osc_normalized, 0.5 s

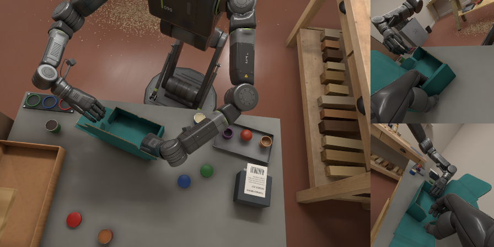R 534 -116 86, 0 32 -95, 1 95 32, 23, tips 15 28 125, 21 66 125, 4 66 125, -12 66 122, -28 68 109. L 543 138 16, 0 -2 -100, 17 99 -2, 3, tips 18 -39 123, 19 -58 124, 4 -56 123, -12 -56 120, -28 -58 110. Base. Camera 776 340 1009, -36 -13 -92, -44 89 4

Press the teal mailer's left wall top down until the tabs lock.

[0.022, 0.202, -0.278, 0.000, 0.000, 0.000, 0.53, 0.000, 0.000, 0.000, 0.000, 0.000, 0.000, 0.000, 0.000, 0.000, 0.000, 0.000, 0.000, 0.000, 0.000, 0.000, -0.001, -0.003, 0.001, 0.000, 0.000, 0.000, 1.00, 0.000, 0.000, 0.000, 0.000, 0.000, 0.000, 0.000, 0.000, 0.000, 0.000, 0.000, 0.000, 0.000, 0.000, 0.000, 0.000, 0.000, 0.000]
